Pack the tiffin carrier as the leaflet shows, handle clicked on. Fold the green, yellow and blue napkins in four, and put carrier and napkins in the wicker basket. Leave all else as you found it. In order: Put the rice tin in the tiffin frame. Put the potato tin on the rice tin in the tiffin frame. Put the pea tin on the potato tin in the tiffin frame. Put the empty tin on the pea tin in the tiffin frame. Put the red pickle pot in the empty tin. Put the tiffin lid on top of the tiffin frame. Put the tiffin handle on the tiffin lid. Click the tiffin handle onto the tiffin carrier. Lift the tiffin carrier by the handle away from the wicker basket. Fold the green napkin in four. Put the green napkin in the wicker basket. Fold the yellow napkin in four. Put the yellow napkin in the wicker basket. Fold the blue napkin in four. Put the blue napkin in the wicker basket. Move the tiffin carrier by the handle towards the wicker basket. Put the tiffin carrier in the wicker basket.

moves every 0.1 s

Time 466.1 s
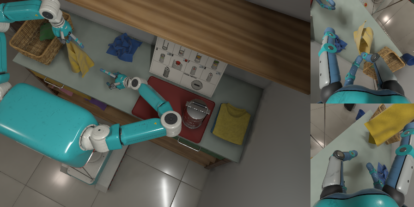C570 R435796400419547536541501591034t500476623i596500608m500524623r410500614e516752322 L395737425500600501454501411000t500504623i579500621m500493623r425500622e325703426

R499498499501502500500 L500498499500493500500
R499498499501503500500 L500499499500492500500e499496497
R499498498500503500500 L500499499500492500500
R499498498500502500500 L499498499500492500500
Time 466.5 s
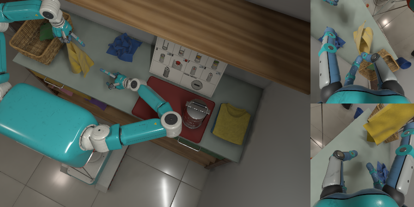C570 R435796399421547539545500590034t500476623i596500608m500524623r410500614e517751321 L395737425500600500465500406000t500504623i579500621m500493623r425500622e325702425

R499498499500502500500 L499499499500493500500
R499498499500502500500 L500499499500493500500
R499498499500502500500 L500499499500492500500
R499498498500502500500 L500499499500492500500
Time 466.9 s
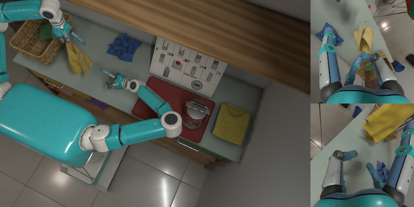C570 R435796399422547542547500588034t500476623i596500608m500524623r410500614e517750320 L395737425500600500476500403000t500504623i579500621m500493623r425500622e325701425

R499498499500503500500 L499499500500493500500
R499498499 L499498500500493500500
R499498499500502499500 L500498499501492500500
R500499499500503500500 L500498498500492500500
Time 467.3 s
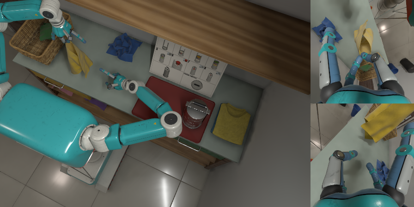C570 R435796399424547544550500586034t500476623i596500608m500524623r410500614e517748320 L395737425500600500488500401000t500504623i579500621m500493623r425500622e324701425

R499498498500503500500 L500499499500493500500
R499498498500502500500 L499499500500493500500
R499498499500502500500 L499498499500492500500
R499498499500502500500 L500498499500492500500
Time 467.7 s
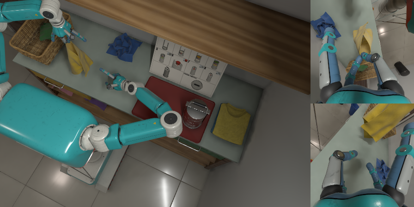C570 R434796399425547547554500584034t500476623i596500608m500524623r410500614e516746320 L394737425500600500499500400000t500504623i579500621m500493623r425500622e324700424

R499498498500502500500 L500499499500492500500
R499498499500502500500 L500499499500492500500
R499498499500503500500 L499498499500493500500
L499498499501493500500
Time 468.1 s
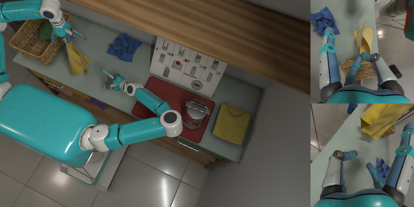C570 R434795399427547550556500583034t500476623i596500608m500524623r410500614e516744320 L395737425499600500510500401000t500504623i579500621m500493623r425500622e324699424

R499498498500502500500 L500499499501492499500
R499499498500503500500 L501500498500492499500e499496497
L500500500500493501500t500476480
R499498500500502500500 L500498501500493500500
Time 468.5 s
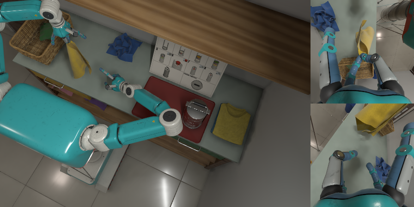C570 R434795399429547552559500581034t500476623i596500608m500524623r410500614e516741321 L394737425500600500522500402000t500502622i579500621m500494623r425500622e324698423

R499498499500502500500 L500499500500492500500
R499498499501502500500 L500499499500492500500
R499498499500502500500 L499499499500493500500
R499498499500502500500 L499498499500494500500
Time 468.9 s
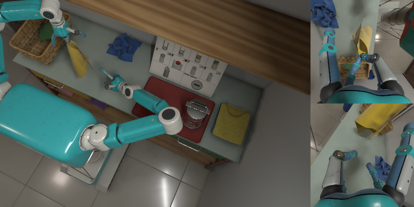C570 R434795399430547554562500579034t500476623i596500608m500524623r410500614e515738322 L395737425500600500533500406000t500502622i579500621m500494623r425500622e324698422

R499498499500502500500 L499498499500495500500
L500498499500496500500
R500499499500501500500 L500499499500497500500
R500499499 L500499499500498500500
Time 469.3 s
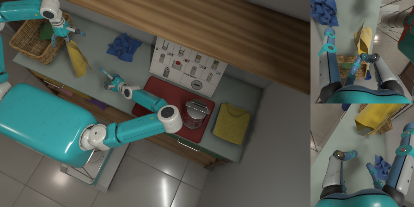C570 R434795399432547556563501577034t500476623i596500608m500524623r410500614e514735323 L395737425500600500539500408000t500502622i579500621m500494623r425500622e324697422

hold
hold
hold
hold
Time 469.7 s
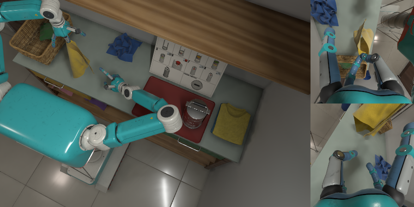C570 R433795398432547556564501577034t500476623i596500608m500524623r410500614e514735323 L395737425500600500539500408000t500502622i579500621m500494623r425500622e324697422

hold
hold
hold
hold
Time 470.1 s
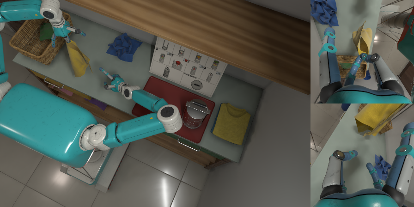C570 R433795398432547556564500577034t500476623i596500608m500524623r410500614e514735323 L395737425500600500539500408000t500502622i579500621m500494623r425500622e324697422

hold
hold
hold
hold
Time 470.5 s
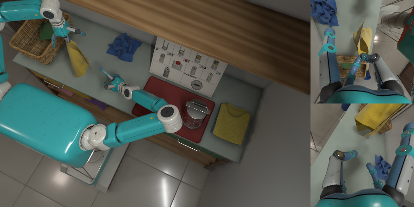C570 R433795398432547556564500577034t500476623i596500608m500524623r410500614e514735323 L395737425500600500539500408000t500502622i579500621m500494623r425500622e324697422

hold
hold
hold
hold
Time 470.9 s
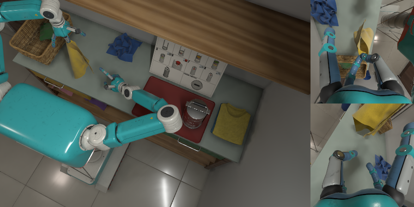C570 R433795398432547556564500577034t500476623i596500608m500524623r410500614e514735323 L395737425500600500539500408000t500502622i579500621m500494623r425500622e324697422

hold
hold
hold
hold
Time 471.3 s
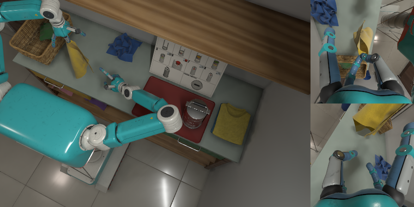C570 R433795398432547556564500577034t500476623i596500608m500524623r410500614e514735323 L395737425500600500539500408000t500502622i579500621m500494623r425500622e324697422

hold
hold
hold
hold
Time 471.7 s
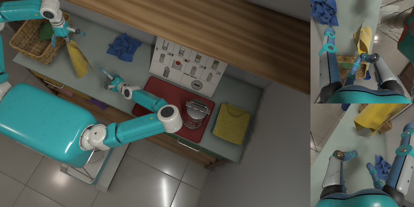C570 R434795398432547556564500577034t500476623i596500608m500524623r410500614e514735323 L395737425500600500539500408000t500502622i579500621m500494623r425500622e324697422

hold
hold
hold
hold
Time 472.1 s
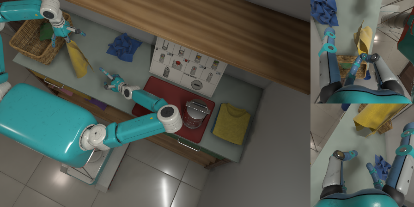C570 R433795398432547556564500577034t500476623i596500608m500524623r410500614e514735323 L395737425500600500539500408000t500502622i579500621m500494623r425500622e324697422

hold
hold
hold
hold
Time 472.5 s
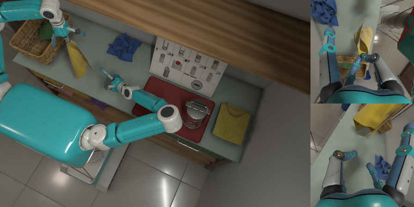C570 R433795398432547556564500577034t500476623i596500608m500524623r410500614e514735323 L395737425500600500539500408000t500502622i579500621m500494623r425500622e324697422

hold
hold
hold
hold
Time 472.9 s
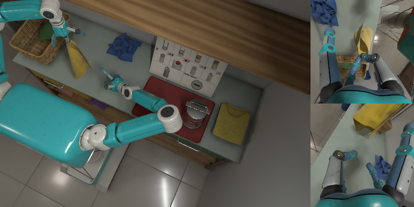C570 R433795398432547556564500577034t500476623i596500608m500524623r410500614e514735323 L395737425500600500539500408000t500502622i579500621m500494623r425500622e324697422

hold
hold
hold
hold
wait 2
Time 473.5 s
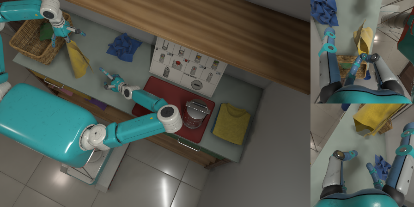C570 R433795398432547556564500577034t500476623i596500608m500524623r410500614e514735323 L395737425500600500539500408000t500502622i579500621m500494623r425500622e324697422

hold
hold
hold
hold
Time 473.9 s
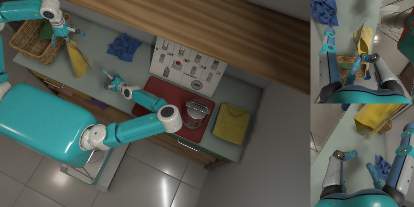C570 R433795398432547556564500577034t500476623i596500608m500524623r410500614e514735323 L395737425500600500539500408000t500502622i579500621m500494623r425500622e324697422

hold
hold
hold
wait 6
R497499500
